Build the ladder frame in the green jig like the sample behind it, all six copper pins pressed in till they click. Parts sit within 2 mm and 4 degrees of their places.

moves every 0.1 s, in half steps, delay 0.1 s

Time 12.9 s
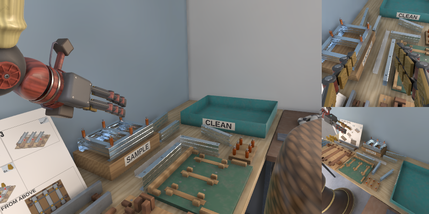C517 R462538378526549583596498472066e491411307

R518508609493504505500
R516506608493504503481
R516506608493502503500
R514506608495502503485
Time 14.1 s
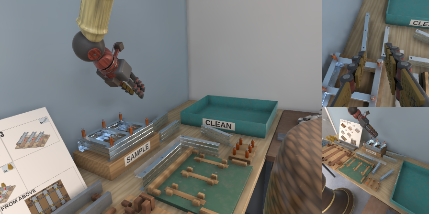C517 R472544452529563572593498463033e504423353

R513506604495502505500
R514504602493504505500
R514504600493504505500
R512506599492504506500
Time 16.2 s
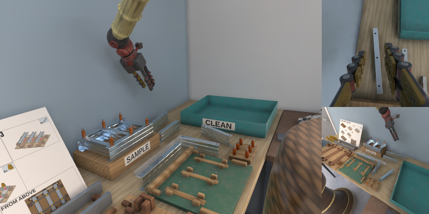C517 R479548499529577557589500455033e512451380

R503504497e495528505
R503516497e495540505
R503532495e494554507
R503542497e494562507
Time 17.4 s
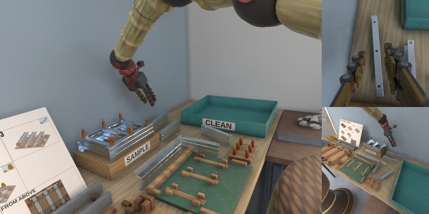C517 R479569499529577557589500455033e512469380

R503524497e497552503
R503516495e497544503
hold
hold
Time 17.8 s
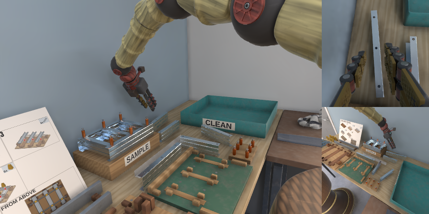C517 R479574499529577557589500455033e512476380

hold
hold
hold
R510510510
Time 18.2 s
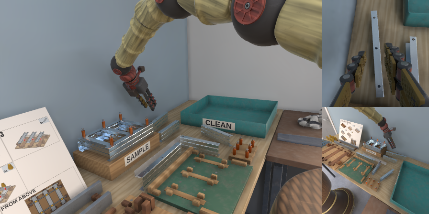C517 R479573499529577557589500455033e512475380

R519526523500498500500
R527544533500496500500
R527548535502494500497
R520552527
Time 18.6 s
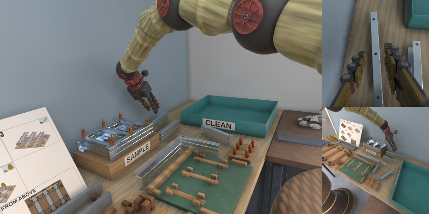C517 R483582506528577558590500457033e514485384

R514548518
R508542510
R506534508
R507528506
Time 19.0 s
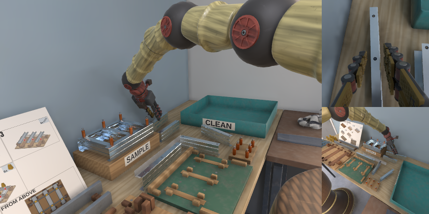C517 R485591510528577558591500457030e515493386

R505522503
R504510501
hold
R503494497
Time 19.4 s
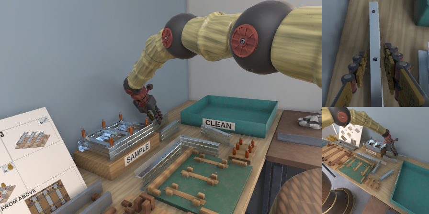C517 R486596511527577558591500458030e515499388

hold
R503496495
hold
R503494497500500500470
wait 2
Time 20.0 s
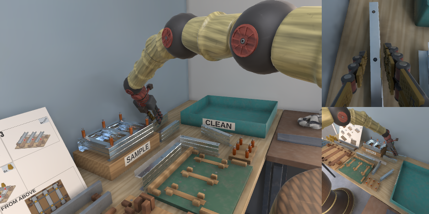C517 R486596511527577558591500458030e515499388

R503496495
hold
hold
hold
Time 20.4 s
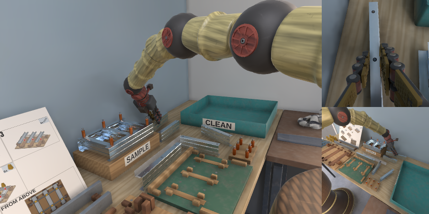C517 R486596511527577558591500458019e515499388

hold
R503482497
R503458497
R501432496
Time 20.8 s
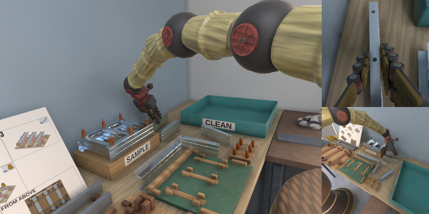C517 R486593511527576558591500458018e515496387

R504420493
R505418487500492500500
R508422475500480500500
R510432463500472500500
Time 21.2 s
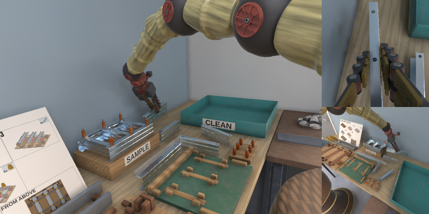C517 R486577509523576560593500464018e518478384

R512444456500466500500
R513454454500464500500
R510458455498464500500
R508460455498464502500
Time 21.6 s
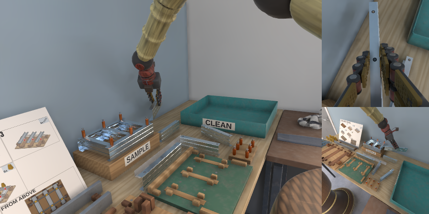C517 R488568501509576565599500487018e523461379

R510460455498464502500
R511462461500468500500
R509470469500476500500
R505482479500486500500
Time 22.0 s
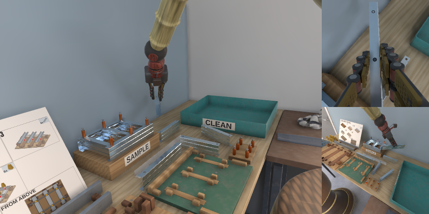C517 R490561493493576564599500511018e531446373

hold
hold
hold
hold
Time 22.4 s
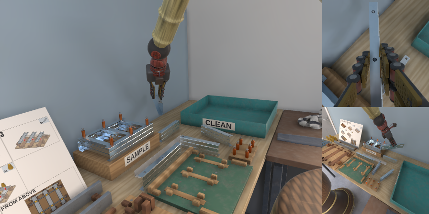C517 R490560491490576564599500515018e533443371

hold
hold
R501496494
R501496494
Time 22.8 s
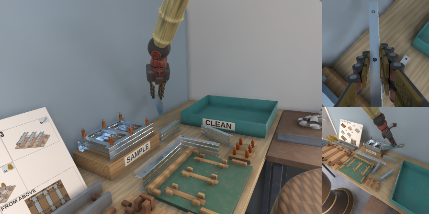C517 R490560491490576564599500515018e533443371

hold
hold
R514496476500490500500
R527496453500480500500
R541492429500472500500
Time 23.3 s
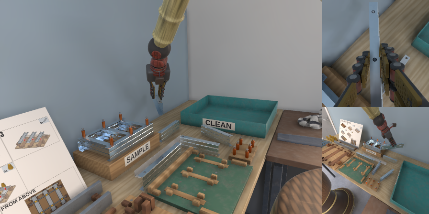C517 R490560490489577563598500518018e534442370

R546492414500466500500
R550498407500462500500
R551502405500462500500
R548504406500462500500
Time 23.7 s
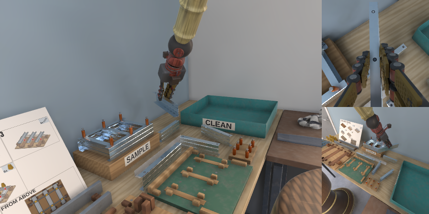C517 R499558474474576559591500541018e544432363

R546504408498462500500
R544502414498462500500
R545498420498462500500
R544498426500462502500
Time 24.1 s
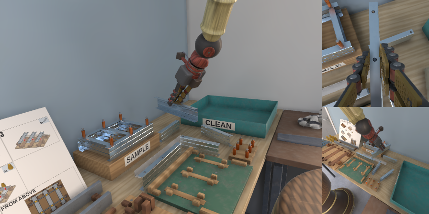C517 R509559456459576550577499564018e554424358

R543498430500460502500
R539498435500460500500
R538496441498462500500
R537496447500462500500
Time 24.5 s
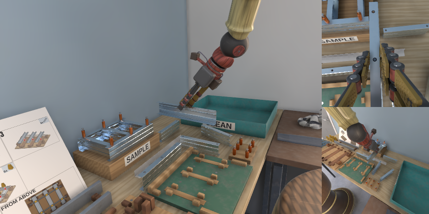C517 R518560441446576536556500583018e563421356

R536496451500462500500
R529500453500462500500
R524502458500460500500
R515506462500460500500
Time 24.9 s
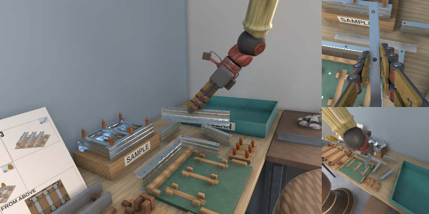C517 R525560430439576520531500595018e569421356

R510510467500462500500
R503512470500462500500
R497514469500462500500
R492516472500462500500
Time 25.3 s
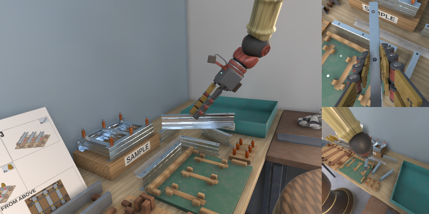C517 R527562423436576502503500600018e571425361

R488520473500462500500
R483520476502462500500
R481522477502464500500
R478524479500464500500
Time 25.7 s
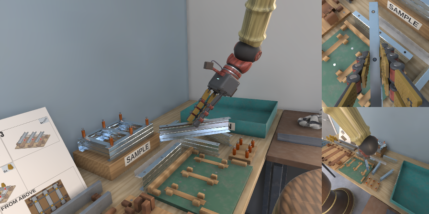C517 R523568417438577482471500596018e568431369

R476524480500462500500
R473526482500462500500
R470526481502464502500
R468528480502464502500
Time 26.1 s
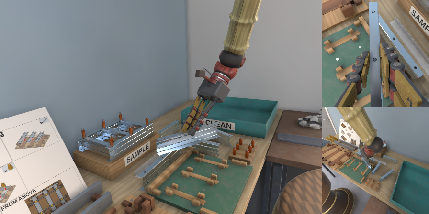C517 R518574414446577465446500584018e561439375

R469528483502464500500
R471528483500464500500
R471524483500466500500
R478520487502472500500
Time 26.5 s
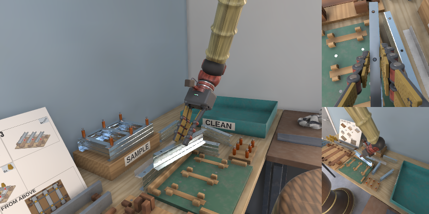C517 R511581410457577452425500566018e552447380

R486512489502480500500
R494504492
R499498496500498500500
hold
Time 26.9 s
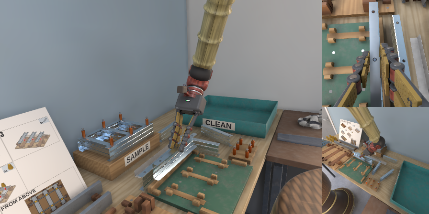C517 R508584409464577447417500556018e549449381

hold
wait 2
R500496498
R500496500
hold
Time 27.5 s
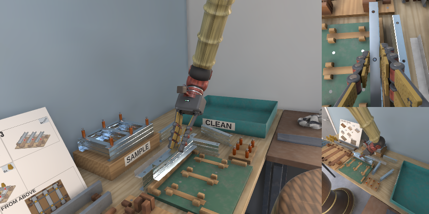C517 R508584409464577447417500556018e549450381

hold
hold
R501514496502496498500
R503530495507494497500
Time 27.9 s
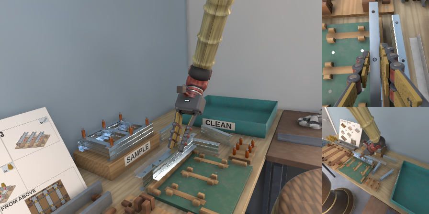C517 R508584409464577447417500556018e549450381

R501532494
R500522498504500499500
R501514496
R499508494
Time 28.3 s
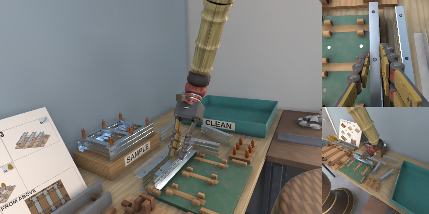C517 R507591409466579449416499554018e547453383

R499504494
R499504496498500502500
R500506498495500503500
R500508498495500505500
